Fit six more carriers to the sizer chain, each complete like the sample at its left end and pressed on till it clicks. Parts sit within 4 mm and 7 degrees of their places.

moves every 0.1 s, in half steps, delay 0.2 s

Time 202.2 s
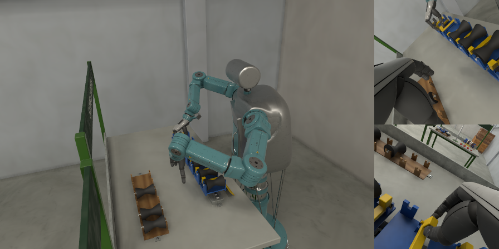C525 R481687595507596474405499469006t516531624i516559625m507545562e513617684 L482665486500600500533500405096t515522618i521385619m505385620e552643453

R504506488529500508500
R504508488530500509500
R504510491524500508500e482480450
R502510494515500506500e489490465
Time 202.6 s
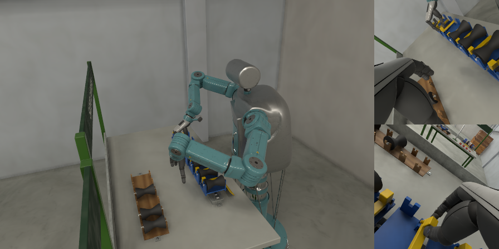C525 R481688594503599487405499469006t516531624i516559625m507545562e510615677 L482665486500600500533500406096t515522618i521385619m505385620e552643453

Re495498484
R501502498
hold
hold
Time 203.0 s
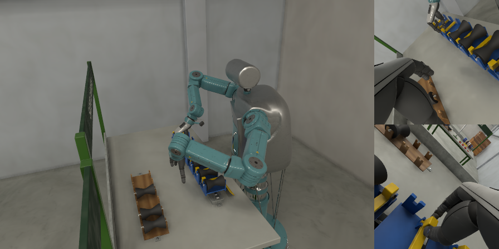C525 R481690593499600499405498468006t516531624i516559625m507545562e507613669 L482665486500600500533500406096t515522618i521385619m505385620e552643453

hold
hold
hold
hold
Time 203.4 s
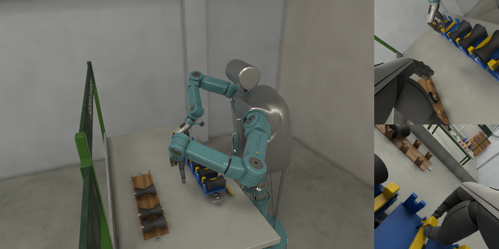C525 R481690593499600499405498468006t516531624i516559625m507545562e507613669 L482665486500600500533500405096t515522618i521385619m505385620e551643453

R501500498
hold
hold
hold
Rt500506498i501494498
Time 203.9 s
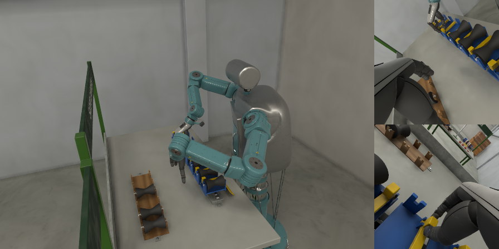C525 R481690593499600499405498468007t516530624i516560625m507545562e507613669 L482665486500600500533500405096t515522618i521385619m505385620e551643453

Rt500499500i500499500
Ri500501500
Rt500499500i500502500
Rt500498500i500502500
Rt500497500i499503500
Rt500495500i499506500m500499504
Rt500497500
Rt500499500m499499508
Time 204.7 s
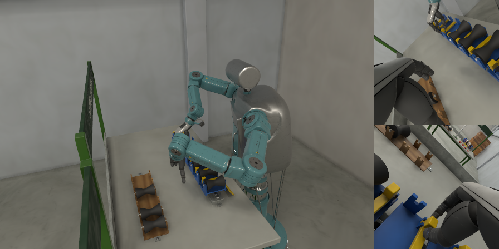C525 R481690593499600499405498468011t515528624i515563626m507545562e507613669 L482665486500600500533500405096t515522618i521385619m505385620e551643453

Rm499500505
hold
Rm500500502
Rm500500502
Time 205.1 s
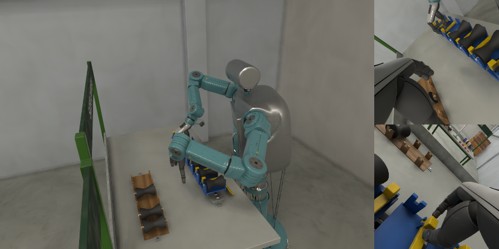C525 R481690593499600499405498468015t515526624i515568626m506544570e507613669 L482665486500600500533500405096t515522618i521385619m505385620e551643453

Rm500500502
Rm500500502
R500494500m500500502 L498502499t500498501i500503502m500502502
R499468504m500500502 L494506491499500504500t500492505i500508505m500508505
R501440516m500500502e523454519 L489512485497500508500t500489506i500512506m500512505
R504438550500502500500 L486514478496500509500t500489505i500513505m500513503
R505452585 L483518475496500509500t500487503i500513503m500512501
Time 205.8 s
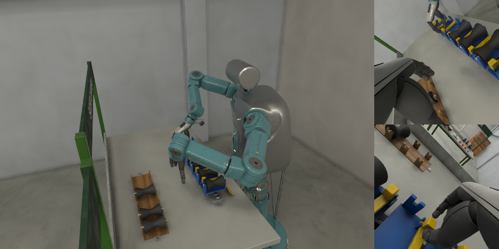C525 R481688593499600499405498468015t515526624i515568626m506543573e507612670 L482666485499600500533500405096t515520619i521387621m505387622e552643453

R506466608501504498500 L480520473496500512500t500488502m500511501
R506472615501504498500e578496604 L477520474495500514500t500487500i500510500m500513500
R506474615501504498500e588504601 L478522469495500514500t500489500i500511500m500512500
R506474615501504498500e595512594 L477522466495500514500t500490500i500510500m499512500
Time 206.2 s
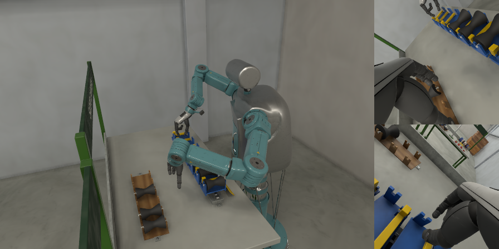C525 R482677609499600499405498470015t515526624i515568626m506543574e518606686 L478669480492600497533500405087t515504625i521403626m505403625e553643452

R504474617501504498500 L476524465494500515500t500489500i500511500m499512500
R506474615501504498500 L475524467494502515500t500490500i500510500m500505500
R505474612503504500500 L475526467494502515500t500492500i500504500m500505500
R506476608503504500500 L475526467494500515500t500498500i500504500
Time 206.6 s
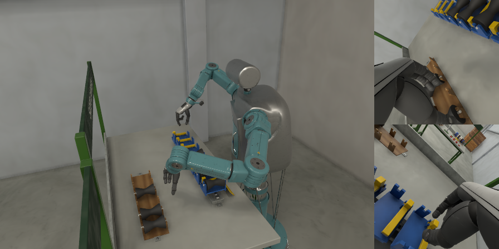C525 R483671633499600499404499473015t515526624i515568626m506543574e538608706 L473674473482598494533500405060t515492625i521415626m504418625e554644452

R504478597 L476524465494500515500t500502500i500501500m500501500
R504482580501502498500 L477524466495500514500t500497499i500505499m500502499
R503490547 L477524466495500514500t500498500i500501500m500501500
R500498517 L475526467494500515500t500495500i500504500m500502500
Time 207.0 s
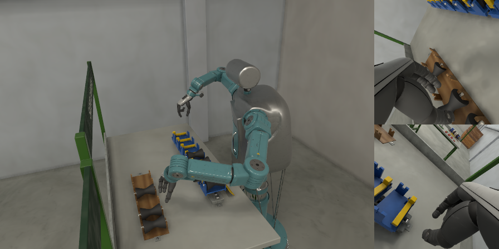C525 R485666655499600499403499475015t515526624i515568626m506543574e557619717 L467679466471595490532500405049t515486625i521422626m504422625e554646453

L476524468495500514500t499500500i500499500m500500501
R498500499 L478522472496500512500
L482518474496500512500t500501500m500499500
L483518475496500512500
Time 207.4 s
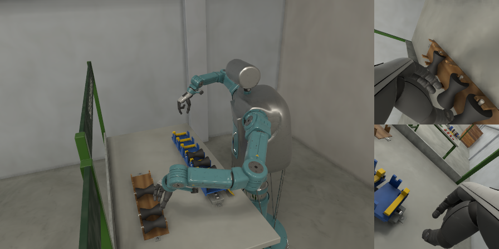C525 R485665661500600500403500475015t515526624i515568626m506543574e561622718 L462684459462592487532500405043t515482625i521425626m504423625e553648453

L485516477496500509500
L485514479496500509500
L491508489
hold
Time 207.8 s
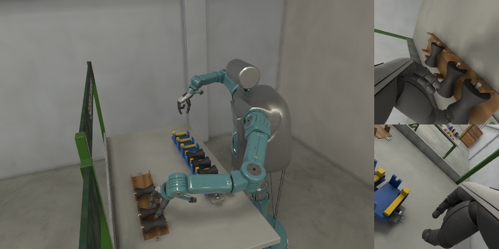C525 R485665661500600500403500476015t515526624i515568626m506543574e561622718 L458688454455588485531500405046t515484625i521423625m504423625e552651454

hold
hold
L499528502
L497556500t500497500i500502500m500503500
L500562500t500495500i500505500m500505500
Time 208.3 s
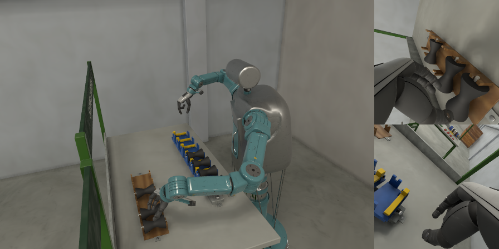C525 R485665661500600500403500476015t515526624i515568626m506543574e561622718 L457689452453587484531500405046t515484625i521423625m504422625e551652455

L500550500t500494500m500505500
L500538500t500495500i500505500m500505500
L500530500t500495500i500505500m500505500
L500518500t500496500i500505500m500505500
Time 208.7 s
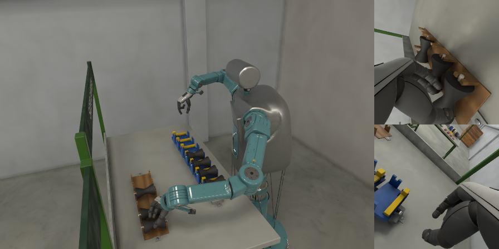C525 R485665661500600500403500476015t515526624i515568626m506543574e561622718 L456701452453587484531500405037t515479625i521427625m504427625e551657457

Lt500495500i500505500m500505500
Lt500495500i500505500m500505500
Lt500495500i500505500m500500499
Lt500500499i500505500m500499499
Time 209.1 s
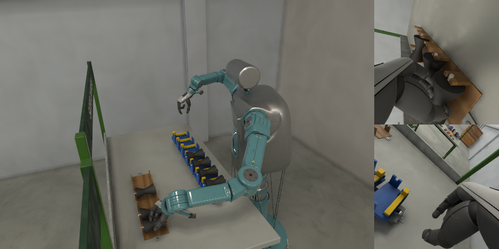C525 R485665661500600500403500476015t515526624i515568626m506543574e561622718 L456704452453587484531500405028t515475625i521433625m504432626e551658457

Lt500496499i500501500m500503499
Lt500490497i500505498m500506499
Lt501484496i500508497m500507499
Lt501483495i500510496
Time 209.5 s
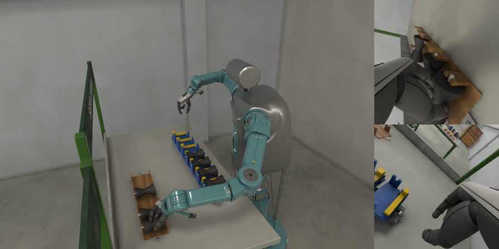C525 R485665661500600500403500476015t515526624i515568626m506543574e561622718 L456704452453587484531500405025t515474624i521435626m504432625e551658457

Li500509497e502486494
Lt502484496m500507498e503472490
Le504466488
Le500466490
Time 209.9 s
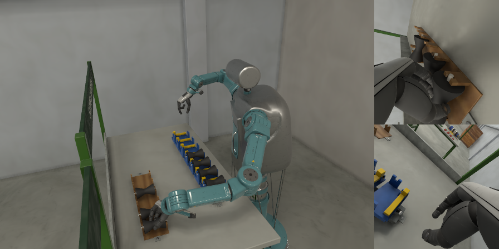C525 R485665661500600500403500476015t515526624i515568626m506543574e561622718 L456704452453587484531500405022t515472624i521436625m504433626e551657457

Le499470492
Le499472494
Le501474496
Le498474496
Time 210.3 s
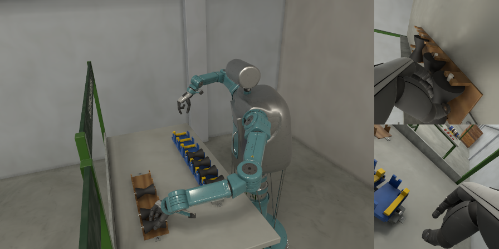C525 R485665661500600500403500476015t515526624i515568626m506543574e561622718 L456704452453587484531500405022t516472624i521436625m504433626e551650455

Le500478497
Le497478498
hold
Le496480499
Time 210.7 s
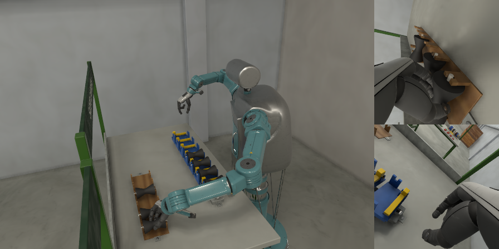C525 R485665661500600500403500476015t515526624i515568626m506543574e561622718 L456704452452587484531500405022t516472624i521436625m504433626e550645454

hold
Le496478499
Le493476500
hold
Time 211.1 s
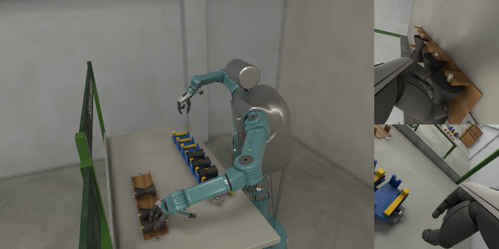C525 R485665661500600500403500476015t515526624i515568626m506543574e561622718 L456704452452587484531500405022t516472624i521436625m504433626e549641453

Le494484501
Le492480501
hold
Le496482502
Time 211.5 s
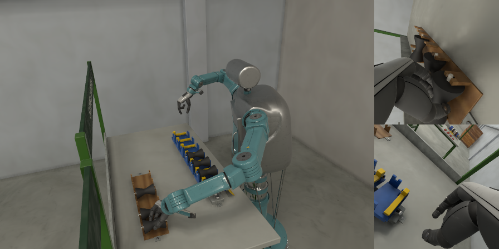C525 R485665661500600500403500476015t515526624i515568626m506543574e561622718 L456704452453587484531500405022t515472624i521436625m504433626e548638453

Lm500508497e490476503
hold
hold
hold
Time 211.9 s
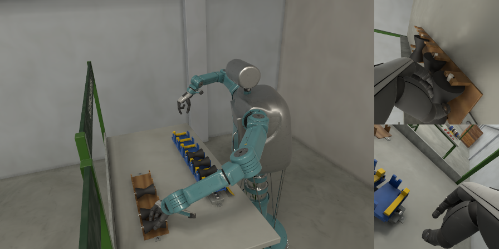C525 R485665661500600500403500476015t515526624i515568626m506543574e561622718 L456704452452587484531500405022t516472624i521436625m504433626e546634454

L500466500
L501430506
L506410529
L514416559
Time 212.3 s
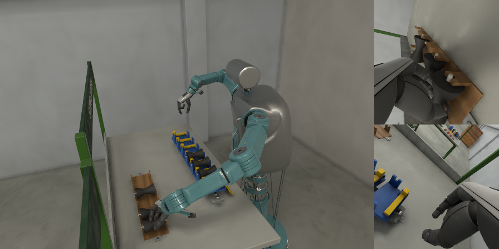C525 R485665661500600500403500476015t515526624i515568626m506543574e561622718 L456702453453587484531500405022t516472624i521436625m504433625e547632454

L519438590
L522464610
L522478620
L522482622
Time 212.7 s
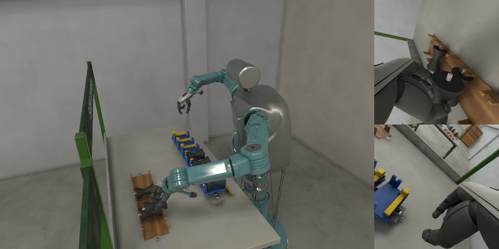C525 R485665661500600500403500476015t515526624i515568626m506543574e561622718 L459685463453587484532500405022t516472624i521436625m504434625e556629451

L524482624
L525482622
L525482622
L525482622
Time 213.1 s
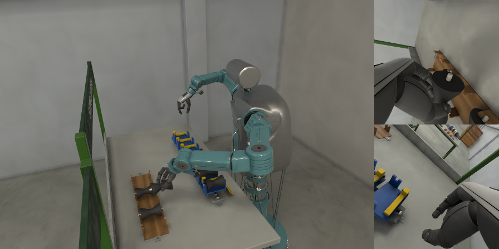C525 R485665661500600500403500476015t515526624i515568626m506543574e561622718 L463681488453586484532499405022t516472624i521436625m504434625e558629450

L525482622
L522482622t499485496e441466524
L522482622e432458530
L524482621
